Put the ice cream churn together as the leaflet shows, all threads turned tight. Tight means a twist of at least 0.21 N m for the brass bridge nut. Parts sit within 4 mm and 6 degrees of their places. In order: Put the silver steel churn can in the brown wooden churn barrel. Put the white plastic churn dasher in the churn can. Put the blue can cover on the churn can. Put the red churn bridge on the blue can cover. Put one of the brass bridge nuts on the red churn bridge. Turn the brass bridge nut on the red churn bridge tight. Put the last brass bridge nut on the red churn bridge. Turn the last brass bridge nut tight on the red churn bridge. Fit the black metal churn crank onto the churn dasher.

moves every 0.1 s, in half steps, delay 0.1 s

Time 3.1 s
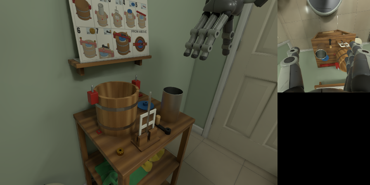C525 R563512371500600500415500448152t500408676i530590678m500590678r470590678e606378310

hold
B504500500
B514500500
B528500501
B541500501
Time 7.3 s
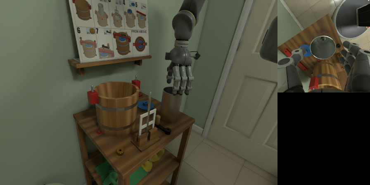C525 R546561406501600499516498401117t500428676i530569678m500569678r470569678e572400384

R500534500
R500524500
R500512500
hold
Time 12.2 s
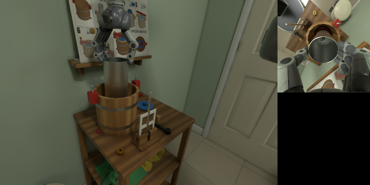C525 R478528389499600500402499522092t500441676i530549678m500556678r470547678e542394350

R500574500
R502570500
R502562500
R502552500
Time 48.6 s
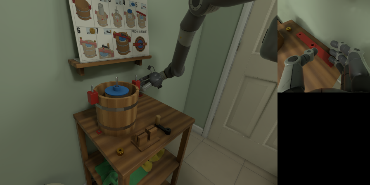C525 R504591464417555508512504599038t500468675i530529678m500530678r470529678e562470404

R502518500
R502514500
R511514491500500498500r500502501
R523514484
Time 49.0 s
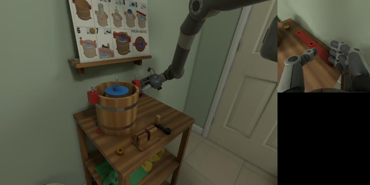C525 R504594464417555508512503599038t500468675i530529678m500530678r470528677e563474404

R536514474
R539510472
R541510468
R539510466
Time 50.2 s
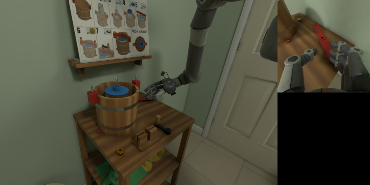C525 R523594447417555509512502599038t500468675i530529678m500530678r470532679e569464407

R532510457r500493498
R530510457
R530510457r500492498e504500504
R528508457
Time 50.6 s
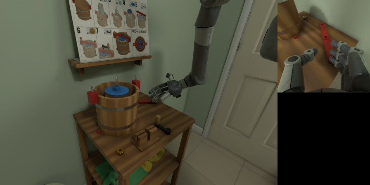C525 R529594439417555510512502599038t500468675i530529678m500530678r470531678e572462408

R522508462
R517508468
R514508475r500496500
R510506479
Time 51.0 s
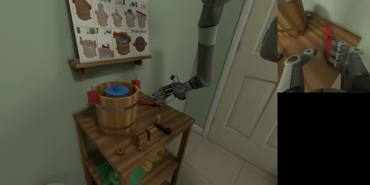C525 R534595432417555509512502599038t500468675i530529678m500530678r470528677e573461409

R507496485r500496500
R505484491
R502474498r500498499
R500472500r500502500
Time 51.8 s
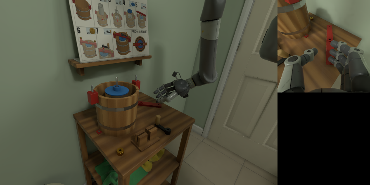C525 R535589429417556508512504599038t500468675i530529678m500530678r470528678e574455409

R490494505499500488500i500501500m500501500r500502500
R479490510497500474500
R465486515499500464500
R462488518498502456500
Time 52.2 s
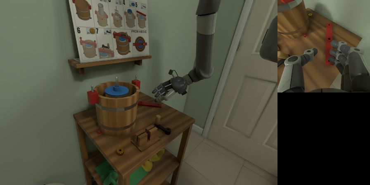C525 R533588430425566507512504599039t500468675i530530678m500530678r470530678e567450406

R464490518498502458500
R469494515501502466500
R481496510500502480500
R494498503501500492500
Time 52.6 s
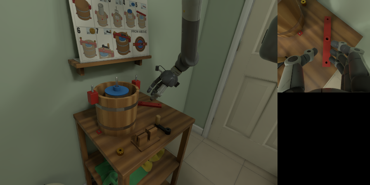C525 R526587434445583507514501599039t500468675i530530678m500531678r470530678e548439394

hold
R500500500
hold
hold
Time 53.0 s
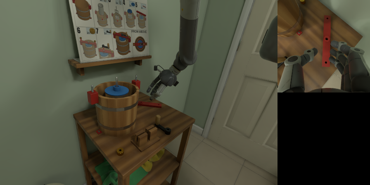C525 R526587434447584507514500599039t500468675i530530678m500531678r470530678e546438392

Rt500496502i500505502m500503501r500505502
Rt500486505i500523504m500517505r500524504
Rt500460506i500556500m500538505r500557500
Rt500448500i500572488m500545500r500571488
Rt500457496i500561480m500540495r500558481
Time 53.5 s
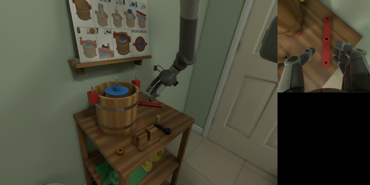C525 R526587434447584507514500599073t500453681i530557683m500549683r470558683e546438392

Rt500476495i500538479m500525495r500538479
Rt500488496i500519486
Rt500491497i500510492r500510492
Rt500495498r500505496
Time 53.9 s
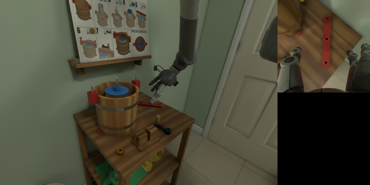C525 R526587434447584507514500599152t500412678i530620661m500590679r470620661e546438392

R498500500500500498500t500506499m500491500
Rt500512500m500488500
R494502503500500496500t500511499m500490499
R494502503498500496500t500509499m500490499
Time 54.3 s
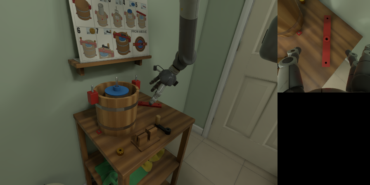C525 R525587434447585507514500599143t500415677i530625657m500582679r470625657e546438392

R492502503497500494500t500507499m500489499
R494504503499500494500t500507500m500489500
R492504503499500494500t500507500m500488500
R490504503499500494500t500507500m500487500
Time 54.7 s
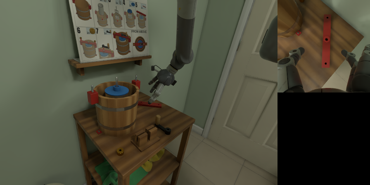C525 R524588435451587506514501599120t500425676i530625657m500568678r470625657e544438390

R490504503499500492500t500508500m500488500
R490504503499500492500t500508500m500488500
R488504505499500492500t500509500m500488497
R486506503499500490500t500509500m500488492
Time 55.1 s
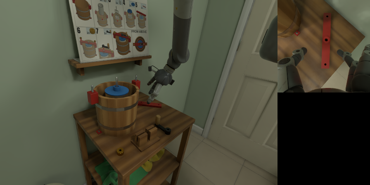C525 R522589435455589506514501599097t500433676i530625657m500553678r470625657e541439388

R488506503499500490500t500510500m500487486
R486506505497500490500t500510500
R486506505497500490500t500510500m500496493
R484506506499500490500t500510495m500498495
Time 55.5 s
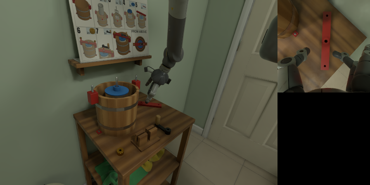C525 R519590437463593504515502599067t500445676i530625657m500536664r470625657e536441384

R484506506499500488500t500512489
R485506508499500488500t500512485m500499498
R484506506499498490500t500510490m500498499
R486506505501498492500t500504501i500498502m500495498r500498502
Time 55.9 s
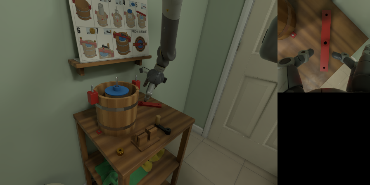C525 R516592438469595503515502599052t500459667i530625657m500534660r470625657e532444381

R488506503501500492500t500499500i500500499m500501500r500499500
R488508501501502492500t500500495i500500499m500502501
R488506503501500492500t500499499i500501499m500499500
R490506503501500492500t500498500m500501500r500504497
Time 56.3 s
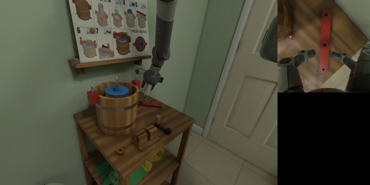C525 R513593438476597503515501599046t500463662i530621660m500533660r470621660e528447377

R490506503501500494500t500499500i500504496m500499500
R492506503501500494500t500501497i500504496m500501500
R490506503501500494500i500505496r500504496
R492506501503500494500t500501498i500503497
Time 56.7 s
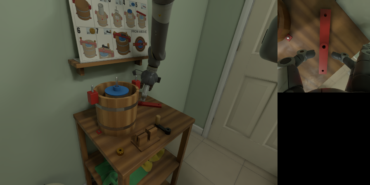C525 R511594439481598503515499599047t500463660i530621660m500533660r470622659e525450374

R496506500i500503497
R494506501502500498500r500505496
R496506502
R496506500502500498500r500503497
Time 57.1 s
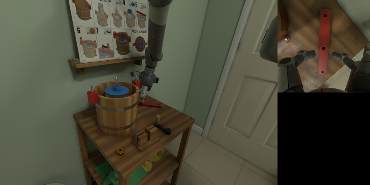C525 R510596439484599505514497599046t500464658i530624657m500533660r470622659e523453372

R500506500
R500506500
R500506500
R498506500
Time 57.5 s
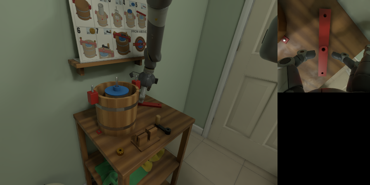C525 R510597440485599506514496599046t500464658i530625657m500533660r470625656e522454371

hold
hold
hold
R500512500
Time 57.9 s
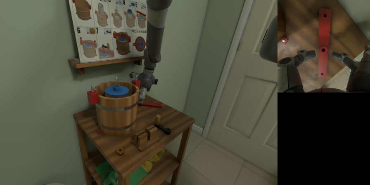C525 R509598440485599506514496599046t500464658i530625657m500533660r470625656e522455371

R498524500
R496530502
R498530502
R498526500
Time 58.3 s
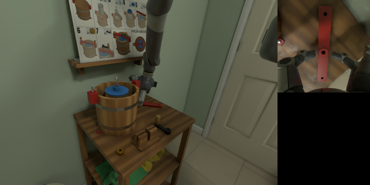C525 R509603440485599506514497599046t500464658i530625657m500533660r470625656e523459372

R498520500
hold
R500502500
Rt500503500m500496500
Rt500511500m500488500
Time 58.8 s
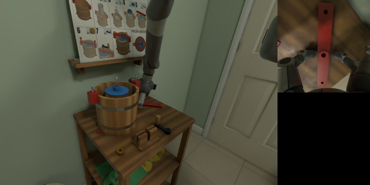C525 R508607440485599506514497599046t500464658i530625657m500533660r470625656e523462373

hold
Rt500512500m500489500
Rt500499500m500498499r500499501
Rt500501498i500495504m500493496r500494505
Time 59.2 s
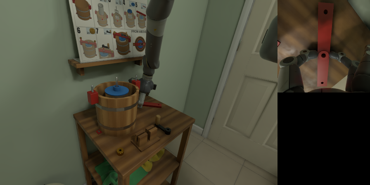C525 R508607440485599506515497599031t500472658i530625657m500526661r470625656e523462373

Rt500504496i500493506m500488493r500493506
Rt500506497i500492506m500488494r500492506
Rt500508498i500492506m500487495r500492506
Ri500492506r500492506
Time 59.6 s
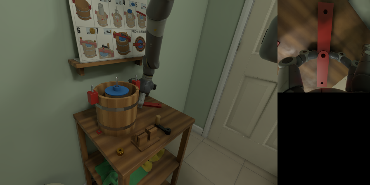C525 R508607440485599506514496599031t500471657i530618662m500525659r470619661e523462373

Ri500492505r500492506
Rt500507497i500492505r500492506
Ri500492505
R500500500i500492505r500492505
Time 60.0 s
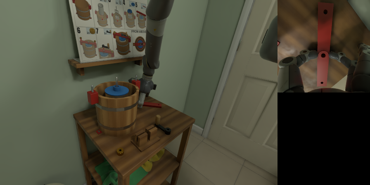C525 R508607440485599506514496599030t500471658i530608669m500525660r470616664e523462373

R500490500i500492504r500492505
R500478498i500492504r500492505e498484496
R502464498496502502500i500493503r500492505e497472494
R506450497496502504500i500496502r500492505
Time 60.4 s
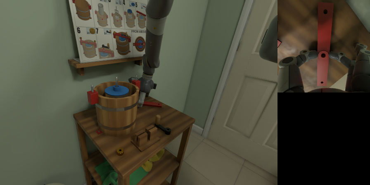C525 R508605440485599506514496599030t500471658i530599674m500525660r470610668e522460372

R513430491495504511500r500492505
R519410484494506517500r500492504
R526394475490506519500r500493504e538392514
R529388467486502521500e545394512
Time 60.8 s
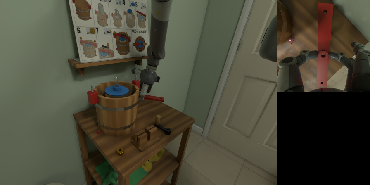C525 R511590438478597504518500598030t500471658i530595676m500525660r470600674e526445374

R531388463486492519500
R530390459485484515500
R525396451487468509500
R519404446488452503500
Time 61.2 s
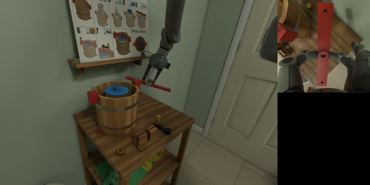C525 R517566429464593495513511599030t500471658i530595676m500525660r470596676e536421375

R509418447490440497500
R503432451491432495500e506466477
R498446454493426495500
R494456456494424497500
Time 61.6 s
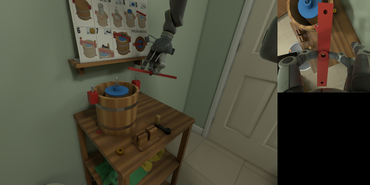C525 R520546416473593473465516592030t500471658i530595676m500525660r470596676e542407369

R490464459494424499500
R486470463494424501500
R482474462494424505500e491502491
R478478464495424509500
